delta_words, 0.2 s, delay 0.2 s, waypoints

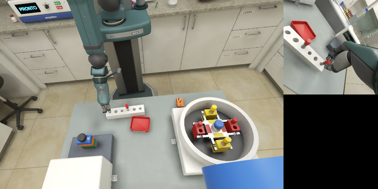R -219 585 367, -14 99 -2, 11 0 -99, 11, tips 15 31 125, 24 58 125, 7 56 125. Base. Camera 669, -7 80 60, 100 8 0

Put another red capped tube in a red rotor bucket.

R right 6 up 42 near 2 tipaway 0 close 11t500507499i500497500m500500499 B500500500
